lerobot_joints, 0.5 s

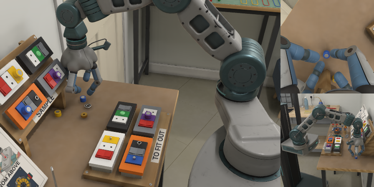R joints 56 -72 39 75 0 66 -92, 605 -11 896, 0 0 -100, -30 95 0, 48, tips 0 -33 129, 22 0 158, 0 34 127, -22 0 158. Torso joints 549. Base. Camera 37 584 1453, 41 -70 -58, -86 -51 0
{"j1.pos": 56.1, "j2.pos": -71.7, "j3.pos": 39.2, "j4.pos": 75.0, "j5.pos": -0.2, "j6.pos": 65.9, "j7.pos": -91.6, "grip.pos": 30, "thumb_x.pos": 0.0, "thumb_y.pos": -32.9, "thumb_z.pos": 128.5, "index_x.pos": 22.1, "index_y.pos": 0.0, "index_z.pos": 157.6, "middle_x.pos": 0.0, "middle_y.pos": 33.7, "middle_z.pos": 127.5, "ring_x.pos": -22.3, "ring_y.pos": 0.0, "ring_z.pos": 157.8, "t1.pos": 549.3, "forward.pos": 0.0, "left.pos": 0.0, "turn_left.pos": 0.0}

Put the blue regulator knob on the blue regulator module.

{"j1.pos": 55.6, "j2.pos": -71.4, "j3.pos": 41.4, "j4.pos": 75.2, "j5.pos": 0.0, "j6.pos": 63.5, "j7.pos": -91.7, "grip.pos": 30, "thumb_x.pos": 0.0, "thumb_y.pos": -33.0, "thumb_z.pos": 128.6, "index_x.pos": 22.2, "index_y.pos": 0.0, "index_z.pos": 158.3, "middle_x.pos": 0.0, "middle_y.pos": 33.1, "middle_z.pos": 127.7, "ring_x.pos": -21.9, "ring_y.pos": 0.0, "ring_z.pos": 157.7, "t1.pos": 549.3, "forward.pos": 0.0, "left.pos": 0.0, "turn_left.pos": 0.0}
